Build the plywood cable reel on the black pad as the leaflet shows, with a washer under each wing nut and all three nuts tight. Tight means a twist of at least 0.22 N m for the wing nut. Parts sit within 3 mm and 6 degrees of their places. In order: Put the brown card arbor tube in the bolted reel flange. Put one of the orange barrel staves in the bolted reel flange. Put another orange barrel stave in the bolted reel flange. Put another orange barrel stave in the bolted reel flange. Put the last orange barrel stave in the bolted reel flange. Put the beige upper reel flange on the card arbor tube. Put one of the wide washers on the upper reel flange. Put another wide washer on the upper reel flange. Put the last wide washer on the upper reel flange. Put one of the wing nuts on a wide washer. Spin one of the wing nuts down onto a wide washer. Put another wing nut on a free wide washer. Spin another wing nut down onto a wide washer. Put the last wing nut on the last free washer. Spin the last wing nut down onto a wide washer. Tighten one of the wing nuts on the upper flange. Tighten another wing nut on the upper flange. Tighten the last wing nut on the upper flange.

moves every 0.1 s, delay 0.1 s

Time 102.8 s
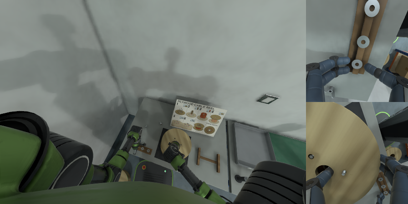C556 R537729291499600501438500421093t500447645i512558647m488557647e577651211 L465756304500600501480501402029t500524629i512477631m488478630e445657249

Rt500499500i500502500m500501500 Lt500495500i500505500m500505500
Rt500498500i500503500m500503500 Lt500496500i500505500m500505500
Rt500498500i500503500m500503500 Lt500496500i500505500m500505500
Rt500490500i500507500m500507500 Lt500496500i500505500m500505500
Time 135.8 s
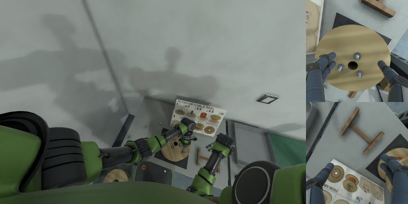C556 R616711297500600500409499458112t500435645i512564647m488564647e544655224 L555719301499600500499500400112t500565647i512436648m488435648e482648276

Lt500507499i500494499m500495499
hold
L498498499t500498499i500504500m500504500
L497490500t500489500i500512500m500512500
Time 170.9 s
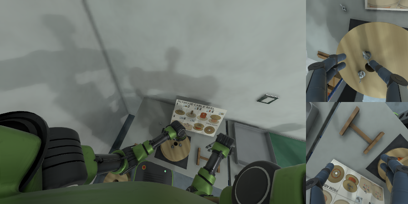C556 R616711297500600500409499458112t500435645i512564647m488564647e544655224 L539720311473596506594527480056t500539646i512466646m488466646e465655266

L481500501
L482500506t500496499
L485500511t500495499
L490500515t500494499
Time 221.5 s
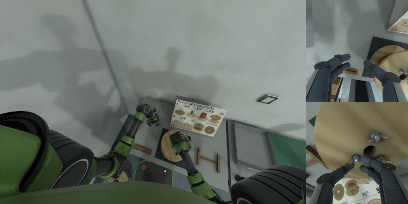C556 R557724301511596526424491564013t500485644i512517646m488513645e563654217 L501711338500600500598500478030t500524646i512477647m488477647e450657262

R498501498506510498500
R500500499499498501500
hold
hold
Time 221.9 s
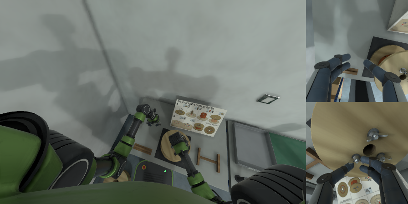C556 R557724301513595528427491567013t500485644i512517646m488513645e563654216 L501711338500600500598500478030t500524646i512477647m488477647e450657262

hold
hold
R499500499500493500500i500496499
R499499500500487500500t500496501i500501500m500505501
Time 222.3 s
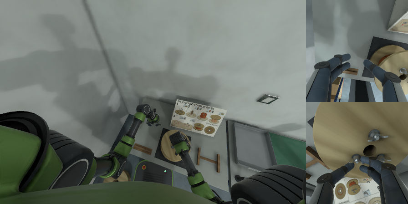C556 R557724301511596526425491565013t500485644i512517647m488513645e563654216 L501711338500600500598500478030t500524646i512477647m488477647e450657262

R499499500500482500500t500489502i500508500m500512502
R500498500501482500500t500486501i500511500m500515501
R500489499501487500500t500489501i500510500
R504479499500493500500
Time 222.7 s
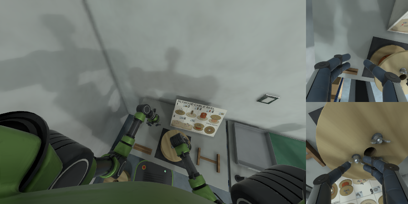C556 R557723301506596528413491549035t500473645i512525647m488525646e564653213 L501711338500600500598500478030t500524646i512477647m488477647e450657262

R519471497496500501500
R539469496492504502500
R560472493487507503500
R573477491484509504500
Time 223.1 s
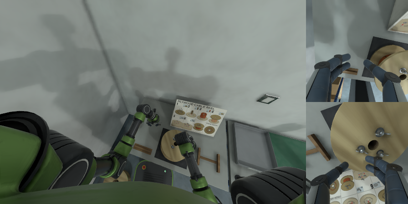C556 R566714300504598521414492551040t500471646i512528647m488528646e559653212 L501711338500600500598500478030t500524646i512477647m488477647e450657263

R575483490484509504500
R570488491485509503500
R555496492488507502500
R538502494491505501500
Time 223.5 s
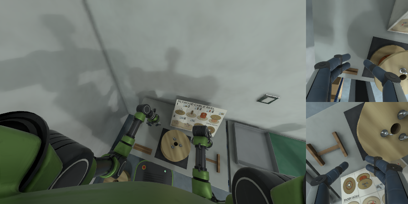C556 R587710297500600506419497559040t500471646i512528647m488528646e552655219 L501711338500600500598500478030t500524646i512477647m488477647e450657262

R521504496
hold
hold
hold
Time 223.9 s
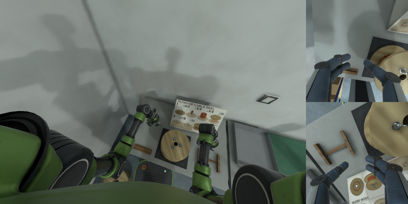C556 R594711296499600500421499561040t500471646i512528647m488528646e551656225 L501711338500600500598500478030t500524646i512477647m488477647e450657262

R500500499500500499500
hold
hold
hold
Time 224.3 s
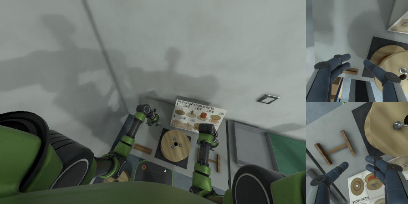C556 R594711296500600500421500561040t500471646i512528647m488528646e552656225 L501711338500600500597500478030t500524646i512477647m488477647e450657262

R499499499
hold
hold
hold
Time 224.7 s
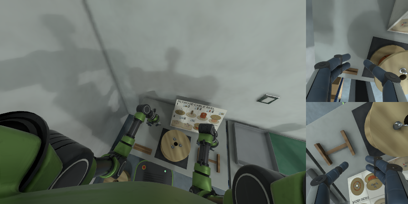C556 R594711296500600500421500561040t500471646i512528647m488528646e552656225 L501711338500600500598500478030t500524646i512477647m488477647e450657262

hold
hold
hold
hold
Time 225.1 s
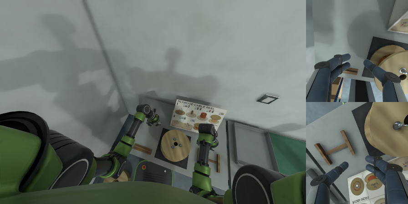C556 R594711296500600500421500561040t500471646i512528647m488528646e552656225 L501711338500600500598500478030t500524646i512477647m488477647e450657262

done
